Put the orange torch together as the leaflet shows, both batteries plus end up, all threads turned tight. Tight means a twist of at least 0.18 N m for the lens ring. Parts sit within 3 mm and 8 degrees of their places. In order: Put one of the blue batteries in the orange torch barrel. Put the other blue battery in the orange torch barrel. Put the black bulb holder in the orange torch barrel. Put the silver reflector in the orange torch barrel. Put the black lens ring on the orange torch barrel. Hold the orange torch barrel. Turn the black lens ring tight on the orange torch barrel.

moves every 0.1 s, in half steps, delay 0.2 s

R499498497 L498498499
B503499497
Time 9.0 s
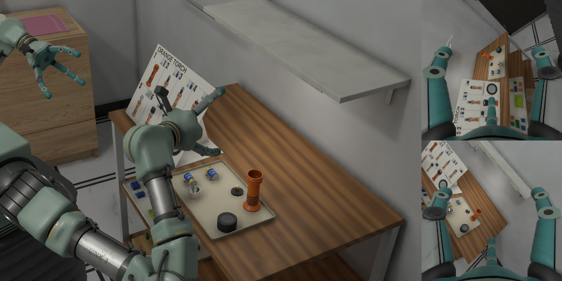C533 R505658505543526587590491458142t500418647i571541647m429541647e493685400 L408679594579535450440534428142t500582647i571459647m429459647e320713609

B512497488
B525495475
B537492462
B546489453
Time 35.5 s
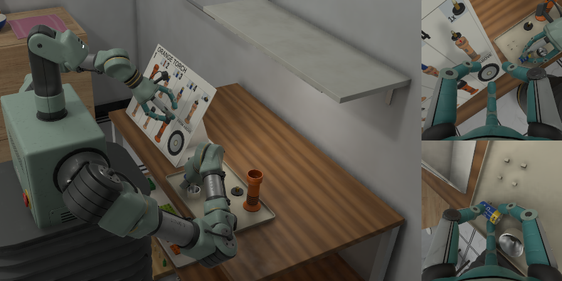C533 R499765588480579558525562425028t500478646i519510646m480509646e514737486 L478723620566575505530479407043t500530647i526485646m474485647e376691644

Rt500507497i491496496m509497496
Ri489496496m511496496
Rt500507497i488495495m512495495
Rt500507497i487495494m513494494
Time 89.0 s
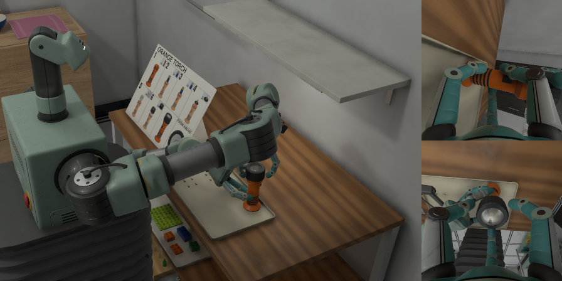C533 R545735563499600500525500403068t500458646i536521647m464521647e533662494 L546757565584531456547418532036t500525645i519492644m471484646e428755596

R498496500500338500500
R498498498500338500500
R498498500500338500500
R500498498500338500500t500504500i496498500m504498500
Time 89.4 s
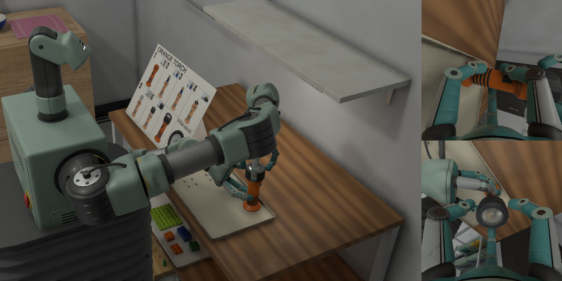C533 R545735563499600500589501454068t500458646i536521647m464521647e532661495 L546757565584531456547418532036t500525645i519492644m471484646e428755596

R498498498500338500500t500505500i495497500m505497500
R498498498500346500500
R498498500500384500500t500505500i495497500m505497500
R498498500500430500500t500505500i495497500m505497500
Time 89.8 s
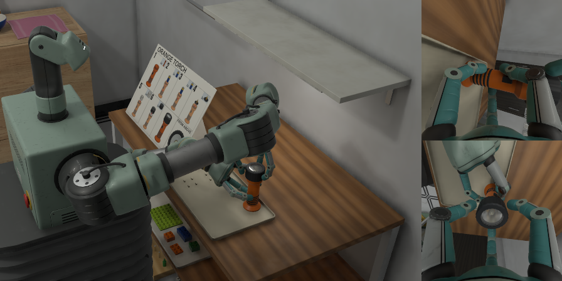C533 R545735562500600499594501534060t500462647i532519647m468519647e532660495 L546757565584531456547418532036t500525645i519492644m471484646e428755596

Rt500505500i495497500m502499500
R498498498t500501500i498499499m502499499
Rt500505498i492495497m509496497
Rt500511497i486491495m516492495
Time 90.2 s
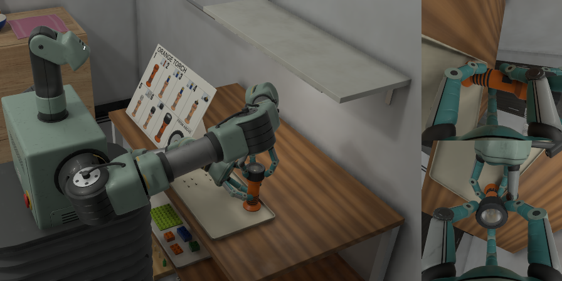C533 R545735563500600499579501561055t500465647i530518647m468517647e531659496 L546757565584531456547418532036t500525645i519492644m471484646e428755596

R498498498500508500500t500514495i483489493m519490493
R498496498500546500500t500513496
R498496498500592500500
R498496498500630500500
R498496498500650500500
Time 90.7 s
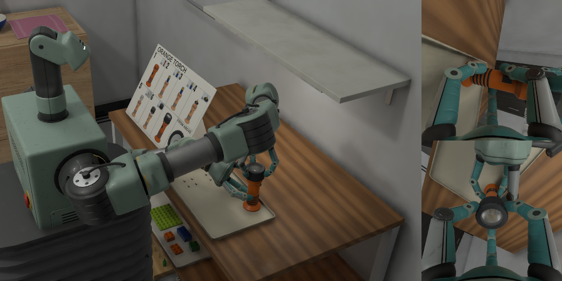C533 R545735563500600499585501553052t500466646i529517646m471517646e532660496 L546757565584531456547418532036t500524645i519492644m471484646e428756596

R498496500500658500500 Lt499494498m520512491
R498496500500660500500
R498496500500662500500
R498496498500662500500
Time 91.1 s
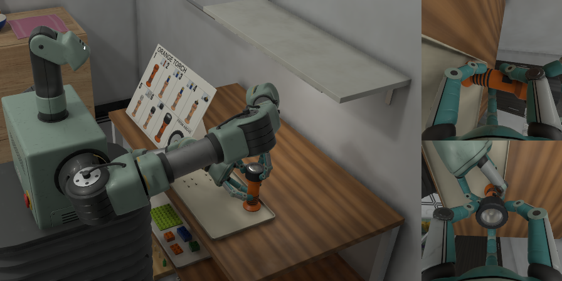C533 R545735563499600499598501481052t500466646i529517646m471517646e532661495 L546757565584531456547418532036t500525645i519492644m471484646e428755596

R498496498500662500500e507520497
R496496497500662500500
R496496497500662500500
R496496499500662498500
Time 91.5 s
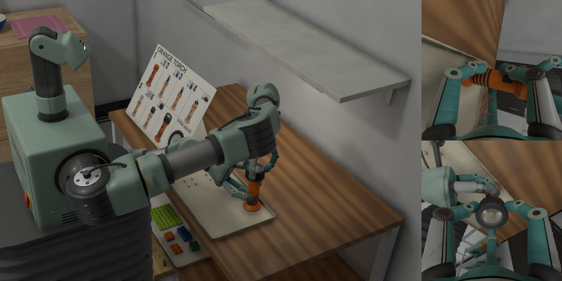C533 R546735563499600500552501415052t500466646i530517646m471517646e533662494 L546757565584531456547418532036t500525645i519492644m471485646e428755596

R498496498500664500500
R498496500500664500500
R498496498500664500500
R498496498500662500500
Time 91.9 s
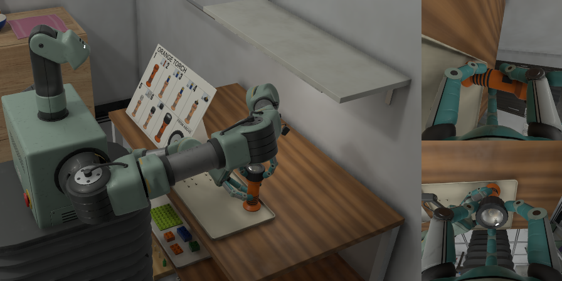C533 R545735563500600501472501404052t500466646i530517646m471517646e533664493 L546757565584531456547417532036t500525645i519492644m471485646e428755596

R498496498500662500500
R498496500502662500500i482491494m516490494
R498496500500662500500
R498496500500662500500
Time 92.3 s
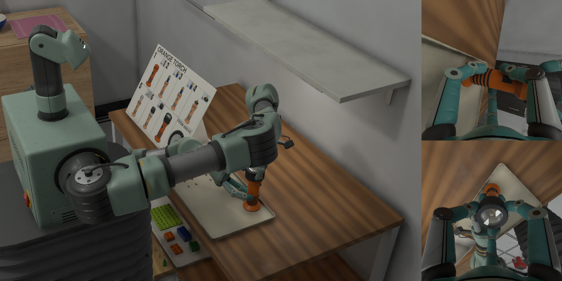C533 R546735563500600501410500457052t500466646i530517646m471517646e534666493 L546757565584531456547417532036t500525645i519492644m471485646e428755596

R498496498500662500500
R498496498500662500500
R498496498502662500500
R498496498502662500500t500510497i487493496m512492496
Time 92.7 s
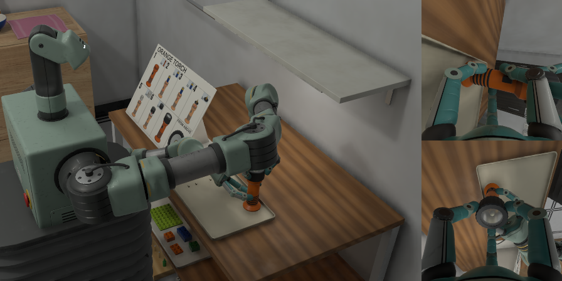C533 R546735563501600500407501538052t500466646i529517646m471517646e534668493 L546757565584530456547417532036t500525645i519492644m471485646e428755596

R498496498500664500500t500503499i495498499m504497499
R498496498500664500500t500499500i501500500m499500500
R498496500500664500500t500498500i502501500m498501500
R498498500500648500500t500497500i503501500m498502500
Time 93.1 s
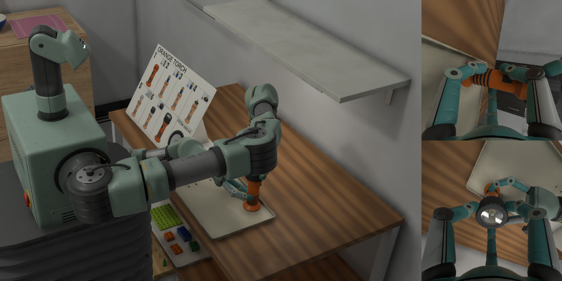C533 R546735563501600500466500594053t500466646i530518647m470517647e534671493 L546757565584531456547417532036t500525645i519492644m471485646e428755596

R498498498500570500500t500496500i503502500m497502500
R496500497500478500500t500494500i505503500m495503500
R498498498500402500500t500496500
R498498498500362500500
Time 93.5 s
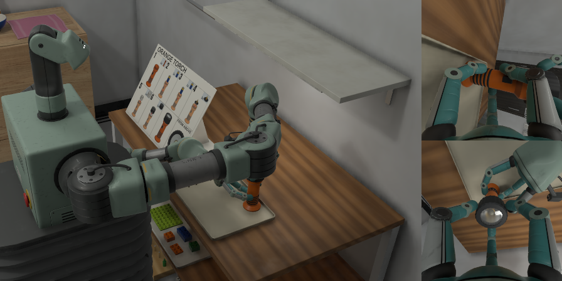C533 R546735563500600499530500595061t500462646i533519647m467519647e535673493 L546757565584531456547417532036t500525645i519492644m471485646e428755596

R498498498500348500500m499501500
R498498500500342500500
R498496500500340500500
R498498500500340500500
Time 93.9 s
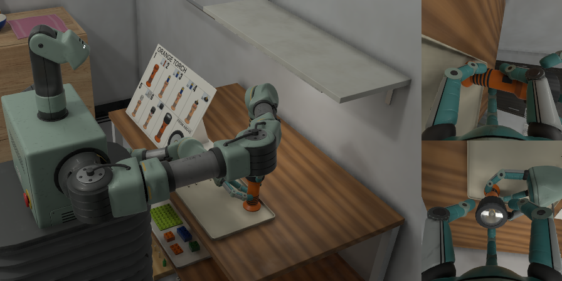C533 R546735562501600500465500594068t500459646i536521647m464521647e534670493 L546757565584531456547417532036t500525645i519492644m471485646e428755596

R498496498500340498500
R498496498500340500500
R498498498500340500500
R498498498500340500500
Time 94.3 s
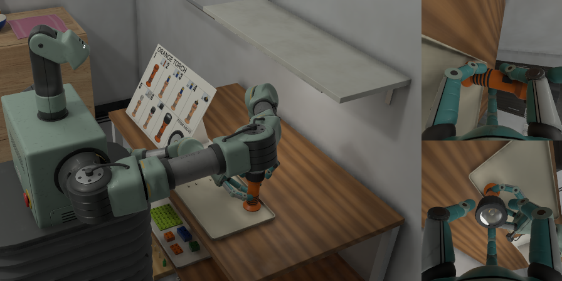C533 R545735563501600500407501538068t500459646i536521647m464521647e534667493 L546757565584531456547417532036t500525645i519492644m471485646e428755596

R498498498502340500500
R498498498500340500500
R498498498500340500500
R498498498500340500500
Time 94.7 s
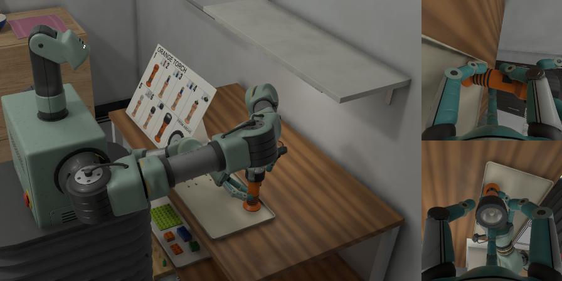C533 R545735563500600501409500457068t500459646i536521647m464521647e534665493 L546757565584531456547417532036t500525645i519492644m471485646e428755596

R498496500500340500500
R498496500500338500500
R498496500500338500500
R498498498500338500500t500504500i496498500m504498500
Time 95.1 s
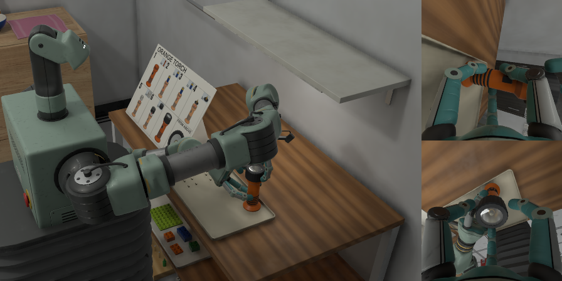C533 R545735563499600501470500405068t500459646i536521647m464521647e533663494 L546757565584531456547417532036t500525645i519492644m471485646e428755596

R498498498502340500500m504497500
R498498498502348500500t500505500i496497500m504497500
R498498498500386500500t500505500i495497500m505497500
R498498498500430500500t500505500i495497500m505497500
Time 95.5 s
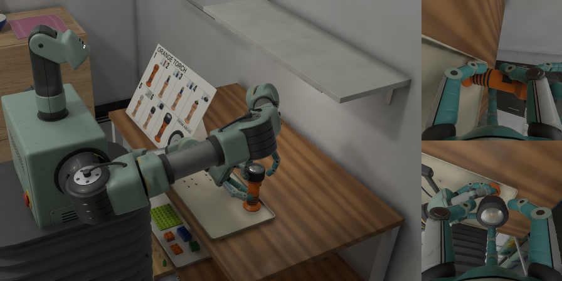C533 R545735563499600500550501413061t500462646i534520647m467519647e533661494 L546757565584531456547417532036t500525645i519492644m471485646e428755596

Rt500504500i495497500m505497500
Rt500501500i498498499m502499499
Rt500505498i492495497m508496497
Rt500511497i486491495m514492495
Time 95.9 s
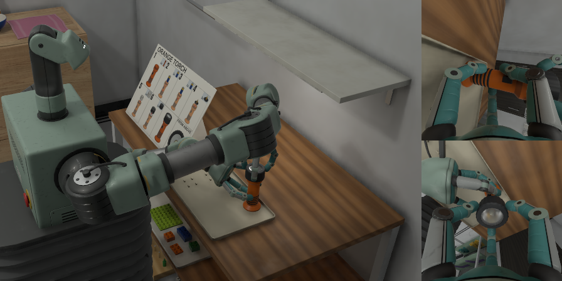C533 R545735563499600500580501439055t500465647i531519647m470517647e532661495 L546757565584531456547417532036t500525645i519492644m471485646e428755596

R498498500500508500500t500516495i479487492m520489492 Lt499491497i488494497m529516486
R498496500500544500500t500521493i473484488m526485488 Lt499486494i482498493m534519480
R498496500500586500500t500521492i473483487m527485487 Lt499486494i481498493
R498496500500622500500 Lt499486494m530517484
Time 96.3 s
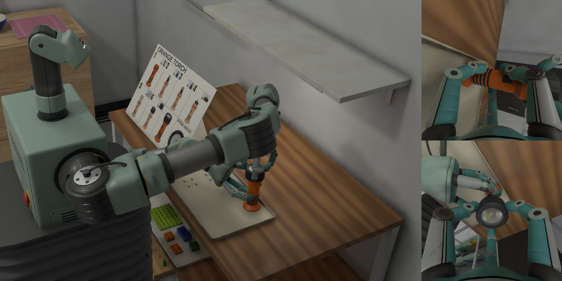C533 R545735563499600500579501439052t500466646i530518646m471516646e532661495 L546757565584531456547417532036t500524645i519492644m471485646e428755596

R498496500500642500500t500521492 Lt499487494i481497493
R498496500500650500500e504520501 Lt499487494i482496493
R498496502500652500500 Lt499487494
R498496502500652500500 Lt499488495i482495494
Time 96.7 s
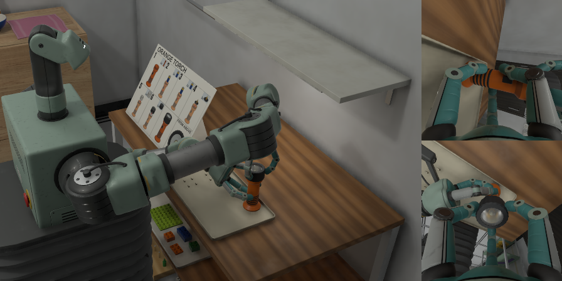C533 R545735563499600500532501405051t500467646i530517646m472516646e533662494 L546757565584531456547418532034t500523645i518493644m471485646e428755596

R498496502500652500500
R498496500500654500500
R500496500500654500500
R500496500500654500500
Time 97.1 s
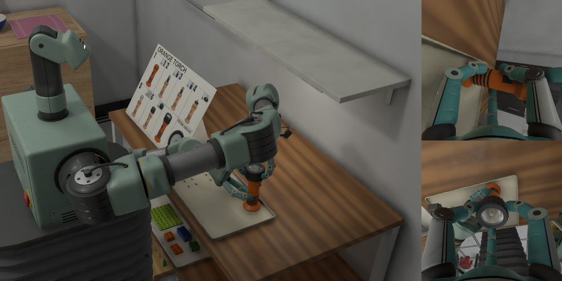C533 R545735563499600501456500410051t500467646i530517646m472517646e533665494 L546757565584531456547418532034t500523645i518492644m471485646e428755596

R500496500500652500500 Lt499488495i482494494
R500496500500652500500 Lt499488495
R500496500500652500500 Lt499488495
R500496498502654500500i472484487m525484488 Lt499488495
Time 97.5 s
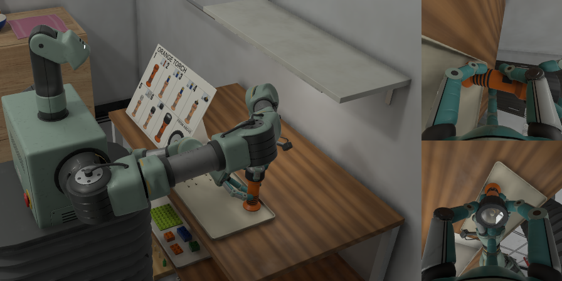C533 R546735563500600501405500468051t500467646i530517646m472517646e534666494 L546757565584531456547418532034t500523645i518492644m471485646e428755596

R500496498502650498500 Lt499488495
R500496498502630500500 Lt499488495
R500496498500608500500 Lt499488495
R500496498500590500500 Lt499488495
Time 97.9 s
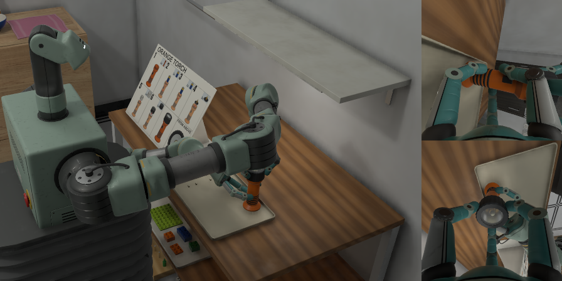C533 R546735563501600500410501544051t500467646i530517646m472516646e534668494 L546757565584531456547418532035t500523645i518492644m471485646e428755596

R500496500500580500500 Lt499488495
R498496500502576500500 Lt499488495
R498496498502574500500 Lt499488495
R498498498502574500500 Lt499488495m531516484
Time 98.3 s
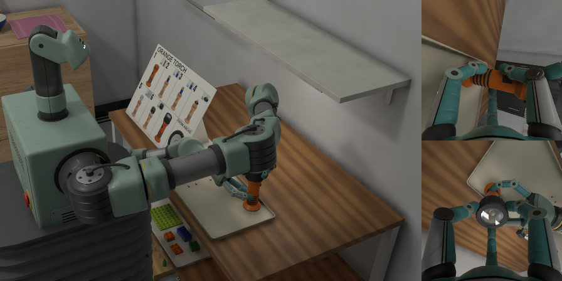C533 R546735563501600499441501581051t500467646i530517646m472516646e534670494 L546757565584531456547418532035t500523645i518492644m471485646e428755596

R500498498500574500500 Lt499488495
R498496498500574500500 Lt499488495
R500496498500572498500 Lt499488495
R498496498500572498500 Lt499488495
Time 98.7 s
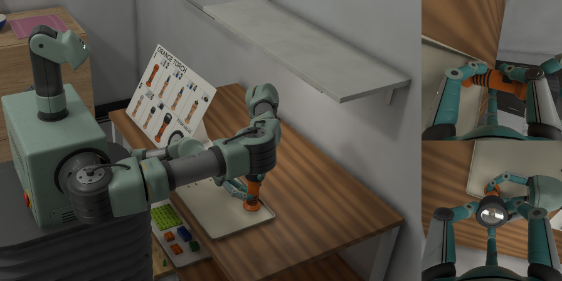C533 R546735563500600499476501597051t500467646i530517646m472516646e534671494 L546757565584531456547418532035t500523645i518492644m471485646e428755596

R498496498502574498500 Lt499488495
R498496498502574500500 Lt499488495
R500496498502572500500i471486487m523483488 Lt499488495m530517484
R500498498500554500500 Lt499488495i482494494
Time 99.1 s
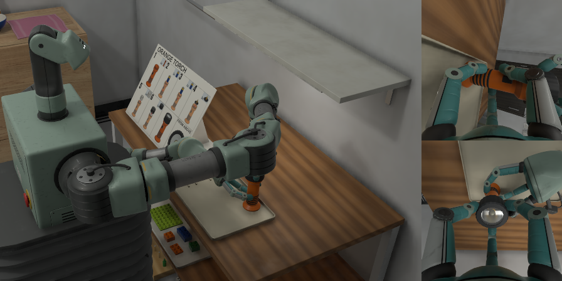C533 R546735563501600499513501599051t500466646i531516646m474517646e534672494 L546757565584531455547418532034t500523645i518492644m471484645e428755596

Ri469489487m521482489 Lt499488495
R498498498500496500500 L498498498500500500500t499488495
Ri468490487m519481489 Lt499488495
Lt499488495m529518485
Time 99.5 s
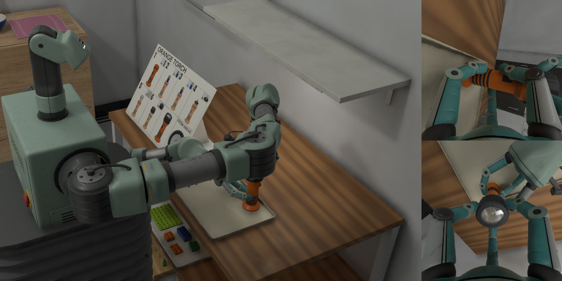C533 R546735563500600499538501592051t500466646i533515646m475518646e534673494 L546757565584531455547418532034t500523645i518492644m472484645e428755597

L498498498t499488495
Lt499488495
Rt500518494i475489490m518486491 Lt499491496i486497495m524515489
Rt500507498i490496497m507494497 L498498500t500496499i495499499m510506497
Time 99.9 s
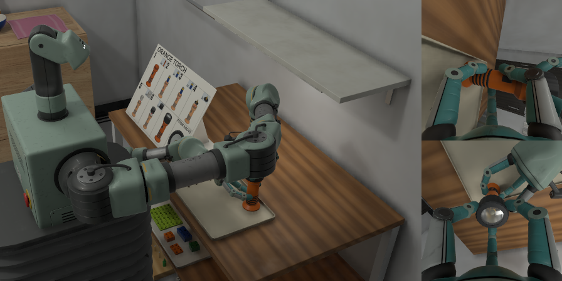C533 R546735563500600499531501595051t500466646i531516646m474516646e534673494 L546757565583531454548418531034t500523645i519492644m472484645e428754597

R500496500t500499500i501500500m499500500 L500498500t500501500i501500500m500500501
R498494500t500498500i501501500m498501500 Lt500502500i502499500m499499500
R498492500t500497500i502502500m497501500 L502496502t500503499i503497500m498499500
Rt500497500i502503500m497502500 Lt500504499i504496500m498498499
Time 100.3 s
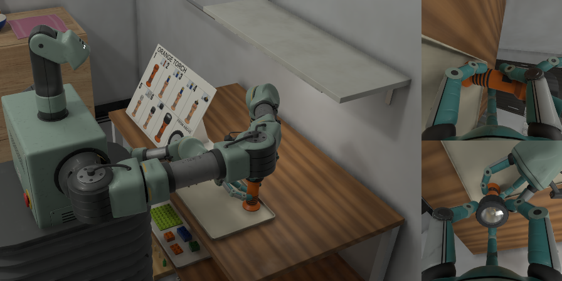C533 R546735563500600499532501595054t500464646i534516647m473517646e534673494 L546757565583531455548418532037t500525646i520493644m470483645e428754597

R498488498t500494500i504504500m493504500 L497494504t500514501i514489502m490494501
R497468495i502503500m493503500 L480488511i513490502m489493501
R497444493503500496500t500497500 L458480522i511491502m491495501
R495430481509500491500 L436470533t500504501m498499501
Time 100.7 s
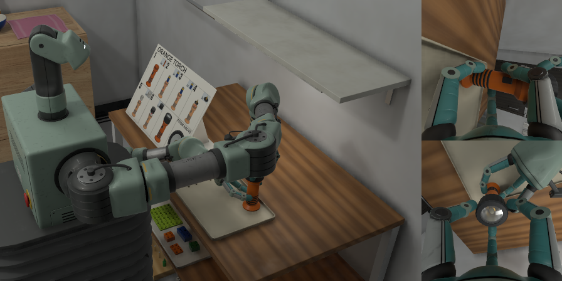C533 R546734563500600499532501595064t500460646i536519647m468520646e534672494 L546757566584531455547418532054t500534645i527487645m465479646e428754597

R491430466517500484500 L423460539m503502500
R486442449526498476500e528494401 L415446541t500501500m506504500
R484450435533498471500e531540381 L412432543m505503500
R485456429538498465500e529586381 L432442532e451482545
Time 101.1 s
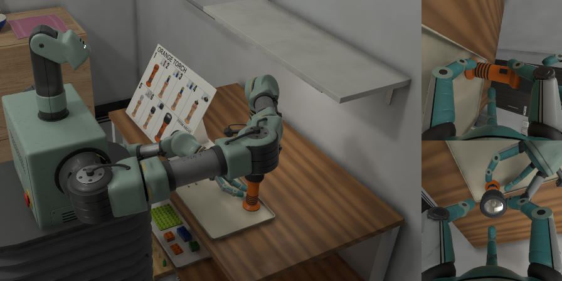C533 R546725560505600504532495595068t500458646i536520647m464521646e536667486 L537753571584531455547418532068t500540647i535480646m461477647e419754603

R485458425538500463500e520610386 L456462520e475486529
R488456423540502464500e510610394
R489458425538502463500e501598403 Le498494502
R491470440531502472500e495572428
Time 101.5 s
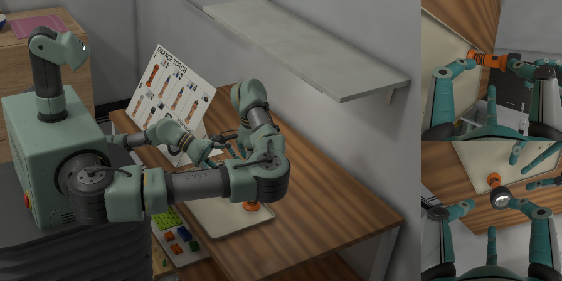C533 R544719551521595522528472592068t500458646i536521647m464521646e540680468 L528745576584531455547418532065t500541646i535480646m464479647e413752609

R494478463e497540455
Re497520483
hold
hold
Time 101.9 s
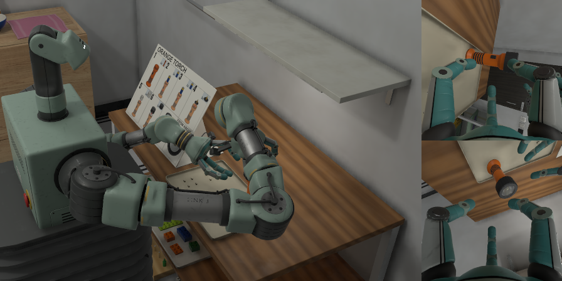C533 R543714543534587536523455586068t500458646i536521647m464521646e540688458 L527745576584531455547418532065t500541646i535480646m465479647e412752608

hold
hold
hold
hold
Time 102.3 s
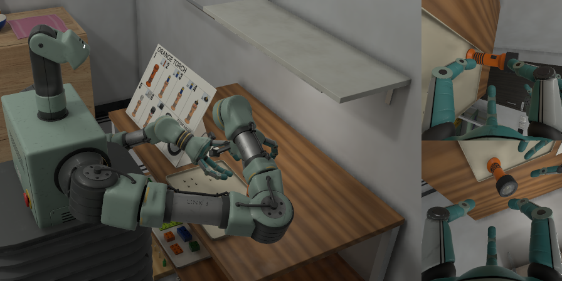C533 R543714542535586537523454586068t500458646i536521647m464521646e540689458 L527745576584531455547418532065t500541646i535480646m465479647e412752608

R498498502
L498496502
R498498502
hold
L498498500
hold
